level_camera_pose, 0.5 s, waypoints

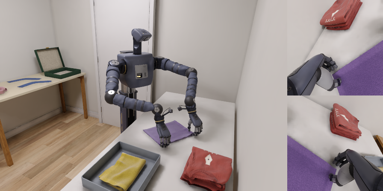R 143 715 1009, -9 98 15, 51 18 -84, 33, tips 15 23 124, 21 70 126, 4 71 125, -13 71 122, -27 73 109. L 356 715 1136, -9 98 15, -51 -18 84, 34, tips 15 -23 124, 21 -71 125, 4 -71 125, -13 -72 122, -27 -74 109. Base. Camera 742, 1 36 93, 100 -2 0
R536679502491598515551518416033t500500500i500500500m500500500r500500500l500500500 L589679534491598515449482584034t500500500i500500500m500500500r500500500l500500500 B500500500

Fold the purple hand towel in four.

R540674495498600503552503414038t500497500i500503500m500502500r500503500l500502500 L593674527498600503449496586037t500502500i500499500m500498500r500499500l500499500
